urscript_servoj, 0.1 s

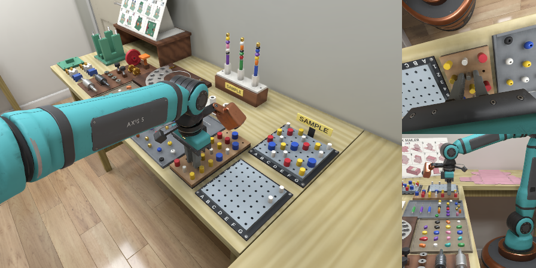R joints -20 -11 119 0 72 15, 502 159 18, 0 0 -100, -8 100 0, 21. Camera 232 -296 565, 42 64 -65, 80 -59 -6
servoj([-0.3445, -0.1917, 2.0696, 0.0039, 1.2626, 0.2609])
rq_move(207)

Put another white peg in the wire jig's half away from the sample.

servoj([-0.3453, -0.1911, 2.0693, 0.0038, 1.2635, 0.2617])
rq_move(255)
